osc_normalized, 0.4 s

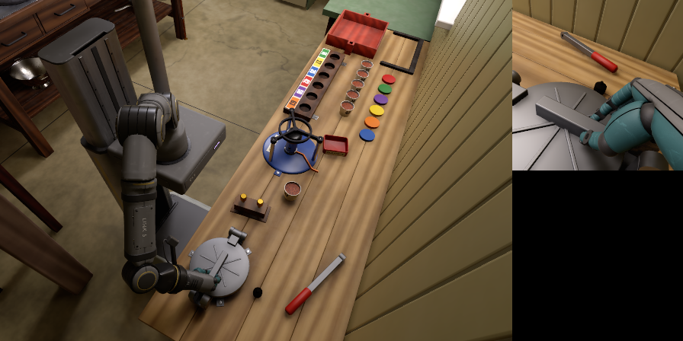R 392 -284 54, 0 50 -87, 100 1 0, 4, tips 12 27 104, 13 51 105, 5 37 53. Base. Camera 562 -490 908, -21 54 -82, 90 44 6

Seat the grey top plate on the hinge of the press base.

[0.004, 0.012, 0.000, 0.000, 0.000, 0.000, 1.00, 0.010, -0.004, -0.001, 0.000, 0.000, 0.000, 0.000, 0.006, 0.001, 0.000, 0.000, 0.000]
